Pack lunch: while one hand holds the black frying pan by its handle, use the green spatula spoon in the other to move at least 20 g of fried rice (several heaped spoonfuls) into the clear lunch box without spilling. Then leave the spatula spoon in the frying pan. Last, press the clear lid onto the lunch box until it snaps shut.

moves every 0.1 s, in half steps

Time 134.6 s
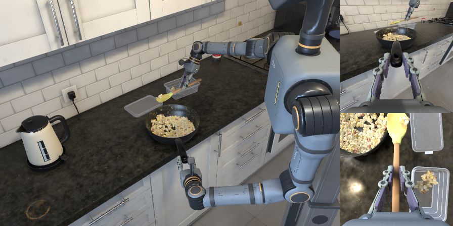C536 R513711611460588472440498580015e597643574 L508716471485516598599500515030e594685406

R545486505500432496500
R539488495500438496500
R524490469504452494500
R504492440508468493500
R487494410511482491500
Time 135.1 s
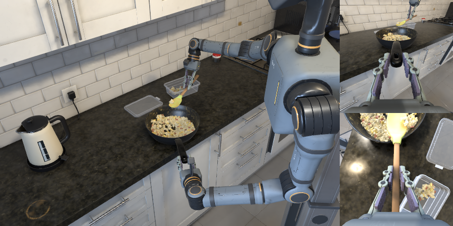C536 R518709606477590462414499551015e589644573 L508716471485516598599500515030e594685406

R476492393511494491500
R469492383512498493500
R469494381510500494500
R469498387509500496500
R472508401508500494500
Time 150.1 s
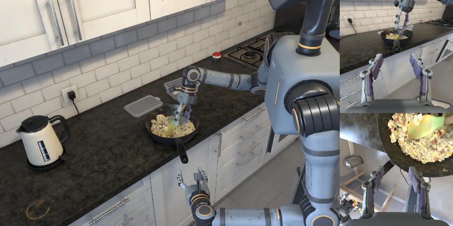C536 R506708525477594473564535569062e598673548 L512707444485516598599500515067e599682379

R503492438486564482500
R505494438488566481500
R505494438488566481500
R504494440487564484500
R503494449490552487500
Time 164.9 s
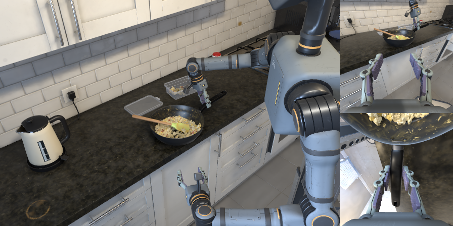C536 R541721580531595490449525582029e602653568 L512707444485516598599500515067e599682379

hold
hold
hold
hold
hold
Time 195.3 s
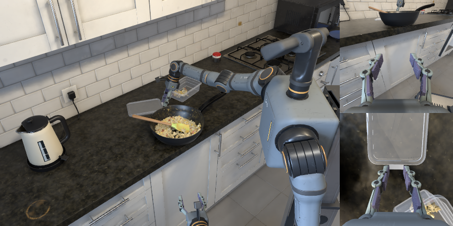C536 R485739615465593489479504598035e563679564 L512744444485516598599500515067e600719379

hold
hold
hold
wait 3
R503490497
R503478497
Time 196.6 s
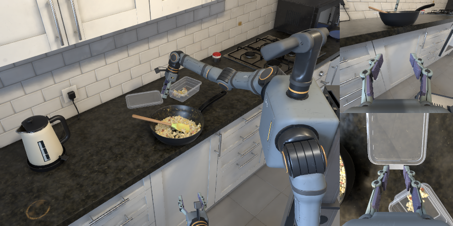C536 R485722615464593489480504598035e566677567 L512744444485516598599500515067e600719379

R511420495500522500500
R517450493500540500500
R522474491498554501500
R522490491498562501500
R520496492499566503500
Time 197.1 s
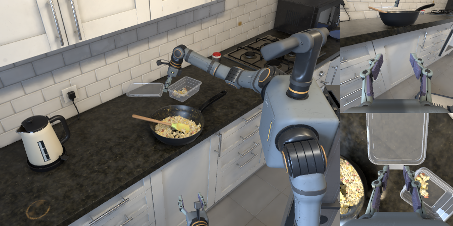C536 R488713614463593503516503599035e577678571 L512744444485516598599500515067e600719379

R515498494498568501500
R512500497498570501500
R509498501498568501500
R507500501500568500500
R505498502500568500500
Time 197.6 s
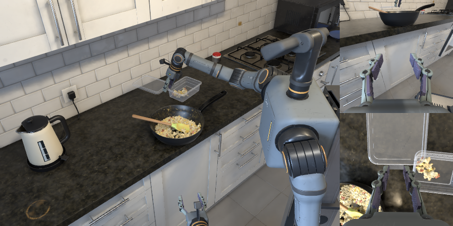C536 R490714614469593521564504577035e581680572 L512744444485516598599500515067e600719379

R503498503500570500500
R502498506501570502500
R502498506501570502500
R501496508502568499500
R501496508502568499500
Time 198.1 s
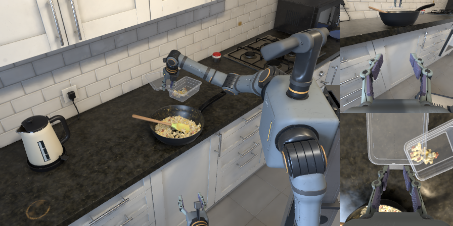C536 R490714616484593534594504533035e572684566 L512744444485516598599500515067e600719379

R504494509502568499500
R506494508502570499500
R508492510500570500500
R507490508500568500500
R512488508502568499500
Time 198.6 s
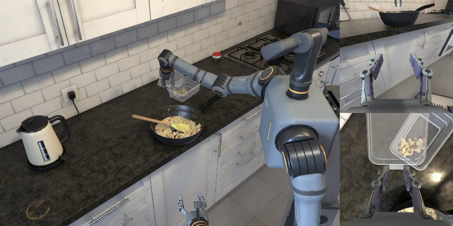C536 R491713618504593536598504479035e559682560 L512744444485516598599500515067e600719379

R516486507502568499500
R519488505502566499500
R520494502501560502500
R518508501500546500500
R514520498502532499500
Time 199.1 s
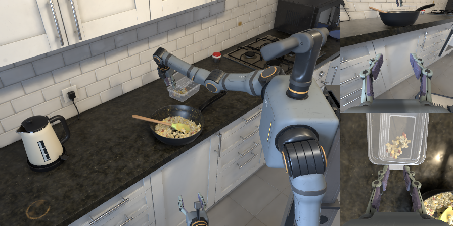C536 R495713620520593531578504438035e550674557 L512744444485516598599500515067e600719379

R508526499502516499500
R506524498
R503514497
R503506497
hold
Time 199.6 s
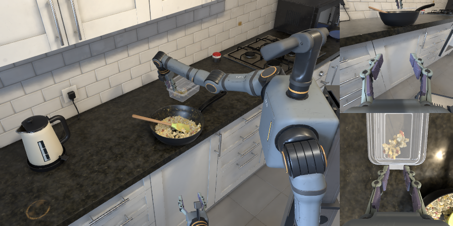C536 R495717620522593531575504434035e550674556 L512744444485516598599500515067e600719379

hold
R503496497
hold
hold
hold
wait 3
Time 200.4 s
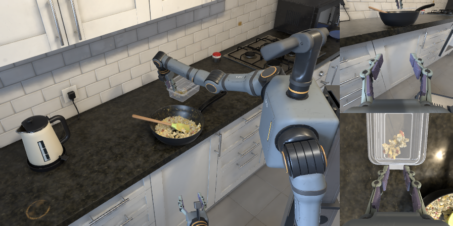C536 R495717620522593531575504434035e550674556 L512744444485516598599500515067e600719379

hold
R503502497
R503508497500502500500
R502518495
R500522496
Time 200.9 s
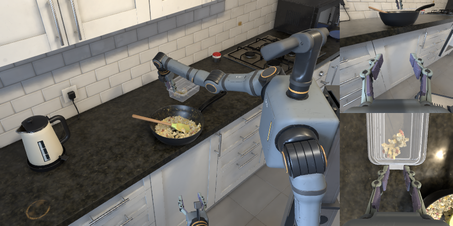C536 R495719620522593531575504434035e549674556 L512744444485516598599500515067e600719379

R500522496
R503518497
R503512497
R503506497
hold
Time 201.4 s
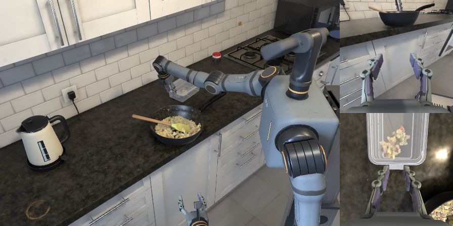C536 R495724620522593531575504434035e549675555 L512744444485516598599500515067e600719379

hold
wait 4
R503498497500500500519
hold
hold
R503496497
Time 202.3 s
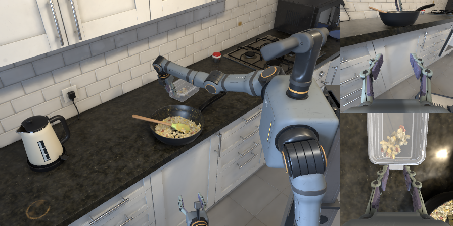C536 R495724620522593530575504434037e549674555 L512744444485516598599500515067e600719379

hold
hold
hold
hold
hold
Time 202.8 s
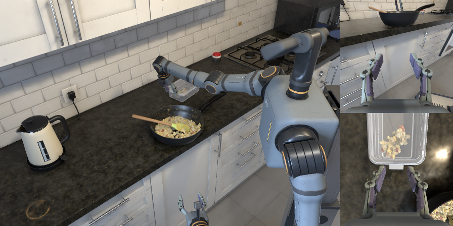C536 R495724620522593530575504434054e549674555 L512744444485516598599500515067e600719379

hold
R504494498
R503484497
R503472497501500502466
R509460505503494501500
R520454518503486501460
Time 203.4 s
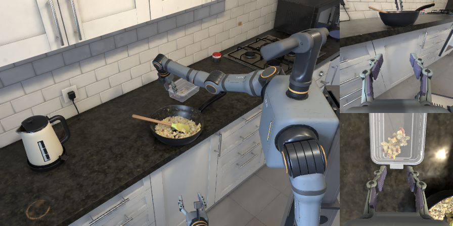C536 R495720620521593531575505434045e550675556 L512744444485516598599500515067e600719379

R537460539505476502460
R552474559505470502468
R563492574505466502500
R567504579505468502500
R563510574505470502500
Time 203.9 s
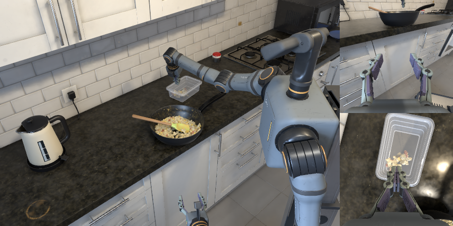C536 R506716633512592538588508453000e564679565 L512744444485516598599500515067e600719379

R558514567505474502500
R541512548505482502500
R527514528503490501500
R513508510
R505504502500498500500
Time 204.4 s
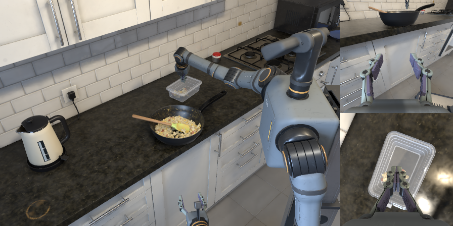C536 R514719643506591542593510465000e575678570 L512744444485516598599500515067e600719379

hold
hold
R503496497
hold
R503496497
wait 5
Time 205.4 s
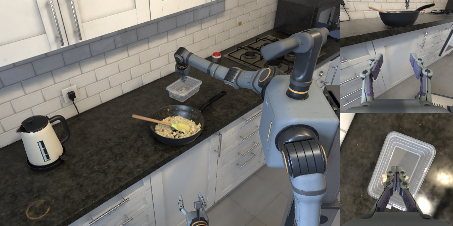C536 R514719644506591542593510465000e575678570 L512744444485516598599500515067e600719379

hold
hold
hold
R503498497
R503504497
R504508498
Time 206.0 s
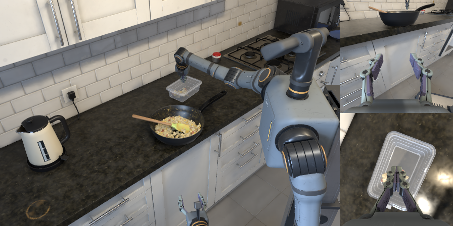C536 R514720643506591542593510465000e575679570 L512744444485516598599500515067e600719379

R502512499
R502510499
R501508497
R503506497
R503506497
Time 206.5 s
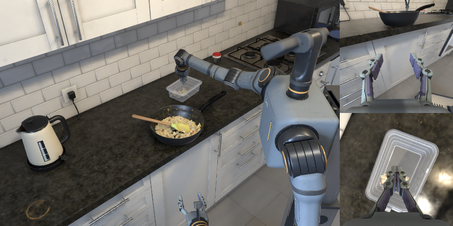C536 R514723644506591542593510465000e575679570 L512744444485516598599500515067e600719379

R503508497
R503510497
R503514497
R503516497
R503520497
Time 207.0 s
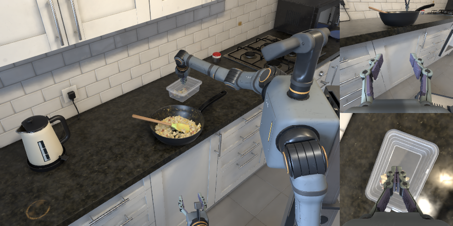C536 R514723644505590543593511465000e575680570 L512744444485515598599500515067e599719379

R503522497
R503526497
R503530497
R501532497
R499502503500500500500
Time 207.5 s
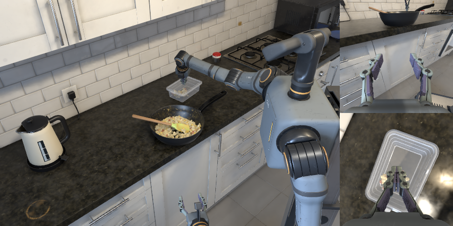C536 R514723644505590544593512465000e575680570 L512744444485515598599500515067e599719379

R500502500497500499500
hold
hold
hold
hold
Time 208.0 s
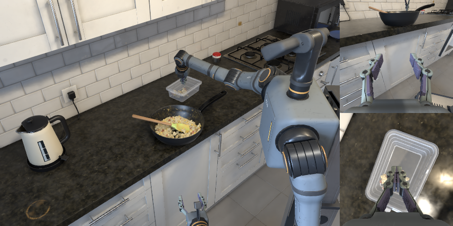C536 R514723644505590543593511465000e575680570 L512744444485516598599500515067e600719379

hold
hold
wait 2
R505494496497500499500
R506482493497500499540
R509460490498500501540
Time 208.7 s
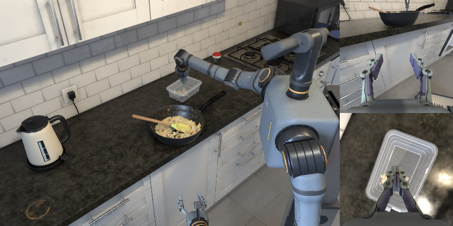C536 R514722644506591542593510465000e575679570 L512744444485516598599500515067e600719379

R513440484500500500540
R524424469500500500540
R533422454500500500537
R532434452
R527452461
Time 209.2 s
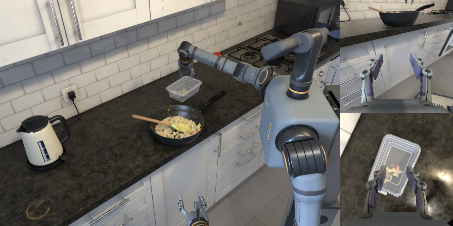C536 R519707636505590543593511466050e586674576 L512744444485515598599500515067e600719379

R516472476
hold
hold
hold
hold
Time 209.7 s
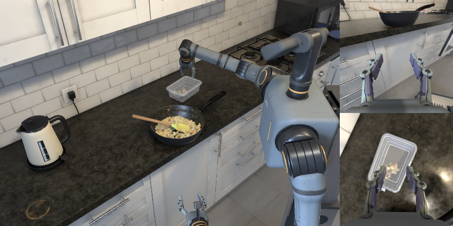C536 R520705634506590542593510465050e589671577 L512744444485516598599500515067e599719379

hold
hold
hold
hold
hold
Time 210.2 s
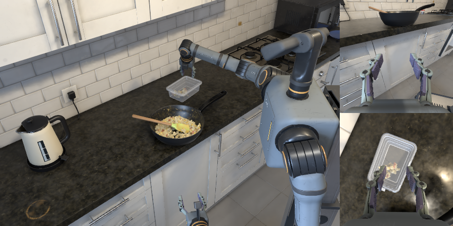C536 R520705634506590542593510465050e589671577 L512744444485516598599500515067e600719379

hold
hold
hold
hold
hold
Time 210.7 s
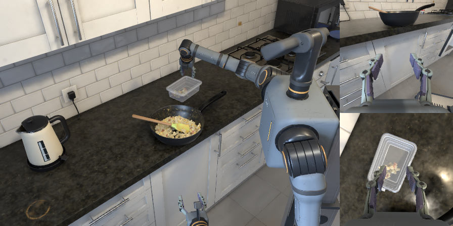C536 R520705634506590542593510465050e589671577 L512744444485516598599500515067e600719379

done
